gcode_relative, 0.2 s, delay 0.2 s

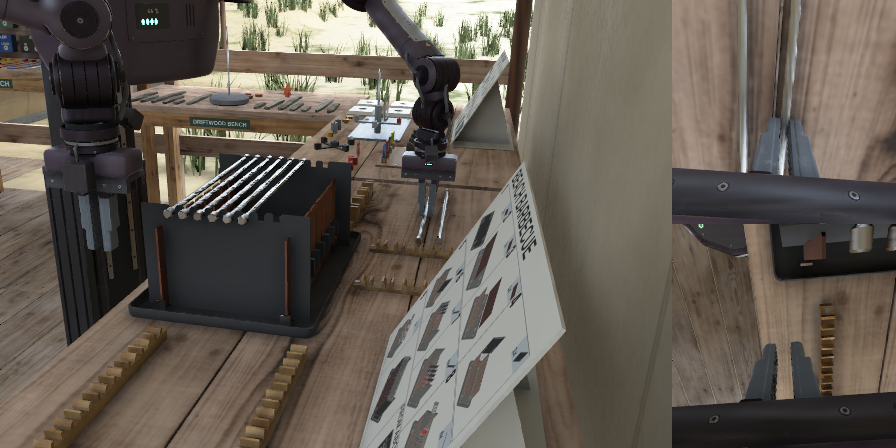R 305 -279 143, 0 0 -100, 92 40 0, 12. L 405 440 14, 0 0 -100, -92 -40 0, 7. Base. Camera 1006 -745 457, -54 77 -34, 81 58 2

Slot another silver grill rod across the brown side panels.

T2 G91 G1 X0.1 Y-3.9 Z32.0 A0.0 B0.0 C0.0 S0.2
